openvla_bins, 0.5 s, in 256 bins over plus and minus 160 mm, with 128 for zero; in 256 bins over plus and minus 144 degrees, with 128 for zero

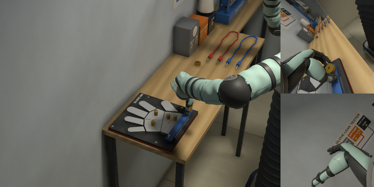R 305 -481 1646, -90 13 -42, -42 -50 75, 81, tips 13 -10 103, 18 89 104, 3 89 105. L 184 56 1659, 3 80 59, -19 59 -79, 35, tips 13 -16 105, 20 -63 106, 5 -63 106. Base. Camera 1096, -2 -80 -60

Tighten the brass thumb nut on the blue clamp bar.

128 128 128 128 128 128 255 128 128 128 128 128 128 128 128 128 129 128 129 127 104 110 110 128 128 128 128 128 128 128 128 128 128 128 128
